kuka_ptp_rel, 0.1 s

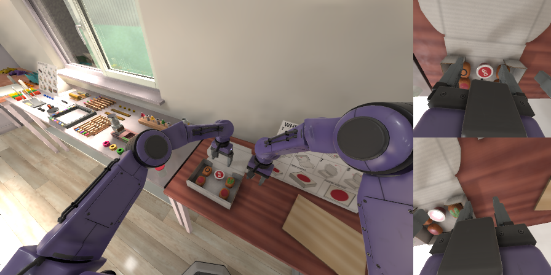R joints 135 -5 7 100 8 -41 49, 506 -176 80, 0 0 -100, -47 -88 0, 49. L joints 104 -9 41 49 -17 -77 33, 597 -15 84, -2 -4 -100, -47 -88 5, 83. Torso joints 785. Base. Camera 132 9 667, 73 9 -68, 12 -99 0

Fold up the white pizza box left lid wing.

R: PTP_REL {A1 -0.46, A2 -0.09, A3 -0.01, A4 -0.67, A5 0.10, A6 -0.40, A7 0.15}
L: PTP_REL {A1 -0.66, A2 -0.21, A3 0.04, A4 -1.19, A5 0.21, A6 -0.57, A7 -0.29}
SET_base({forward 14.6, left 0.0, turn_left 0.44})
